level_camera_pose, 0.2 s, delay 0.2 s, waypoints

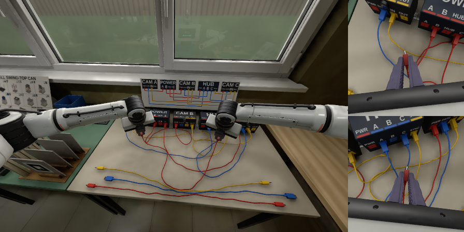R 233 476 387, 21 92 33, 84 0 -54, 12. L -178 477 421, -16 92 36, 92 1 40, 12. Base. Camera 562, 0 65 76, 100 0 0
R558619347521592533584500446012 L455619355484592536592501540012 B500500500

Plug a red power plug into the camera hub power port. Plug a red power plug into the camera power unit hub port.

R551619359510592538596500473000 L468619365495592539599500511000
